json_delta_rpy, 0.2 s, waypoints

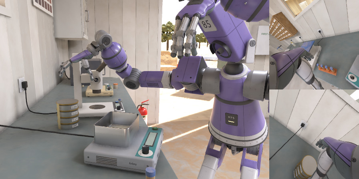R 426 -610 253, 8 -9 -99, 72 -68 12, 96, tips 15 -23 116, 21 118 117, 4 119 118, -13 119 114. L 533 -39 384, 0 0 -100, -100 0 0, 96, tips 15 12 123, 21 -106 124, 4 -106 125, -13 -107 122. Camera 1027 161 394, -79 -57 -20, -59 81 1

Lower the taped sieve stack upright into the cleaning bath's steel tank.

{"right": {"position": {"x": 13.1, "y": -39.2, "z": -26.7}, "rotation": {"roll": -1.0, "pitch": -1.5, "yaw": -9.1}, "thumb": {"thumb_x": 0.1, "thumb_y": -0.3, "thumb_z": -0.2}, "index": {"index_x": 0.0, "index_y": 0.4, "index_z": -0.1}, "middle": {"middle_x": 0.0, "middle_y": -0.5, "middle_z": -0.1}}, "left": {"position": {"x": 0.1, "y": 0.1, "z": 0.0}}}
